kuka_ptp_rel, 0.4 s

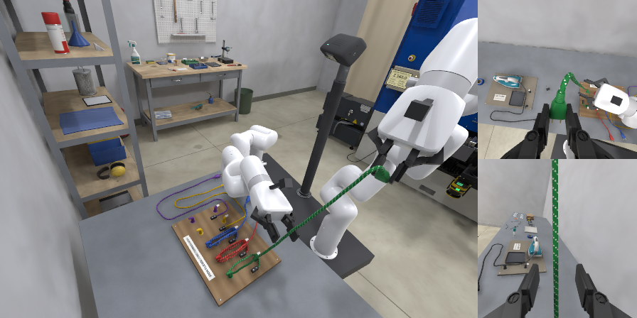R joints 31 80 95 48 -84 15 -17, 464 428 380, 18 98 -9, 95 -15 26, 53. L joints 15 -28 -26 70 -15 98 -3, 346 525 623, 56 16 -81, 28 -96 0, 23. Camera 770 698 858, -41 -72 -56, -89 45 8

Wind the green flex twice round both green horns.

R: PTP_REL {A1 -0.28, A2 0.08, A3 0.10, A4 0.39, A5 0.23, A6 -0.07, A7 -0.36}
R: GRIP(0.3)
L: GRIP(0.0)
